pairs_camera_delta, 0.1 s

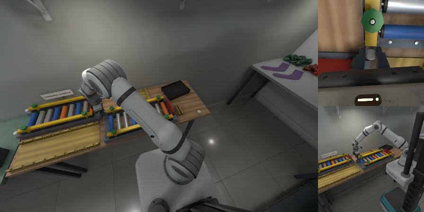R -414 49 806, 0 61 79, 43 71 -55, 25. Base. Camera 740, 0 -61 -79

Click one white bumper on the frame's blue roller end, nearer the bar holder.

position x=+0 y=+5 z=+7 grip=-11 | base forward=+0 left=+0 turn_left=+0.0
